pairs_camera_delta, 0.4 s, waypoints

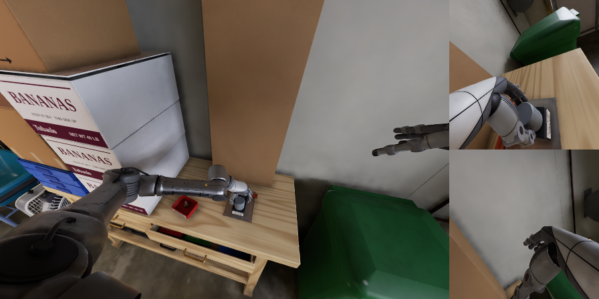R 409 -21 387, -39 4 92, 86 -35 38, 104, tips 9 -10 133, 25 112 135, 7 113 135, -11 113 131. L 77 264 799, -1 79 61, -96 16 -23, 60, tips 12 -13 134, 26 -89 135, 6 -89 135, -11 -44 71. Camera 788, 0 -78 -62

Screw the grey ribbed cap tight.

R: position x=+0 y=+0 z=+0 rotation rx=+0.1 ry=+0.1 rz=+0.0 | L: position x=+1 y=+1 z=+1 rotation rx=+1.0 ry=-39.4 rz=-31.2 grip=+1 thumb thumb_x=+0 thumb_y=+1 thumb_z=+0 index index_x=+0 index_y=+0 index_z=+0 ring ring_x=+0 ring_y=+0 ring_z=-1
